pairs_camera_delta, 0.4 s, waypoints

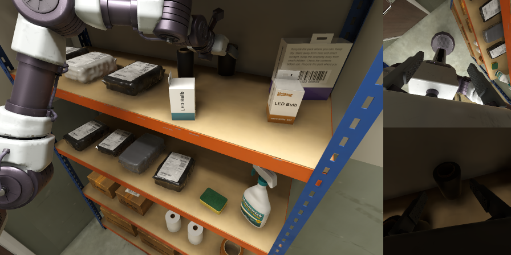R 99 -256 683, 46 -9 88, 86 28 -42, 100. L -623 -142 442, 2 79 62, 96 -20 22, 104. Camera 1686, -2 -79 -62

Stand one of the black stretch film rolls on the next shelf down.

R: position x=-3 y=-5 z=+8 rotation rx=+1.8 ry=-2.0 rz=-0.7 | L: position x=-2 y=+0 z=+0 rotation rx=+0.0 ry=+0.1 rz=-0.1
